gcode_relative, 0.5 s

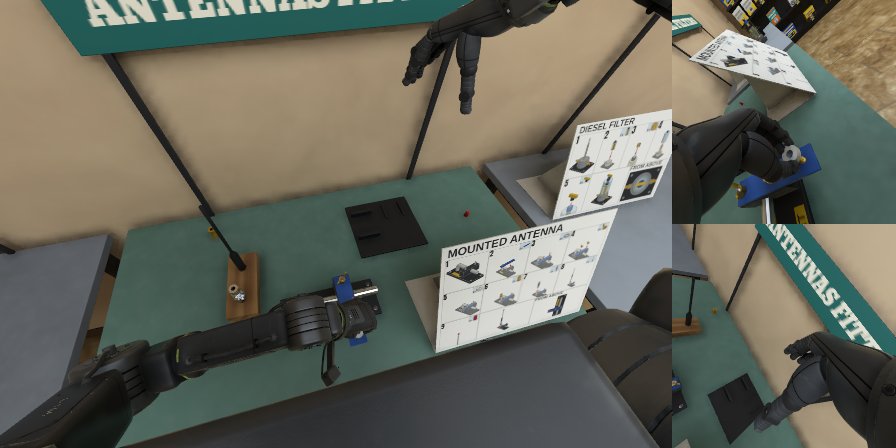R 440 -243 518, 0 1 -100, 91 42 0, 81, tips 13 -10 103, 18 89 104, 3 90 105, -11 90 102, -24 88 86. L 240 -97 119, 0 0 -100, -17 98 0, 16, tips 13 -24 105, 20 -54 106, 5 -51 105, -9 -36 47, -18 -35 43. Base. Head -14 55. Camera 123 -19 710, 56 -14 -82, -24 -97 0

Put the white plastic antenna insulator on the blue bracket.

T2 G91 G1 X1.1 Y0.0 Z-9.4 A0.0 B0.0 C0.0 S1.9
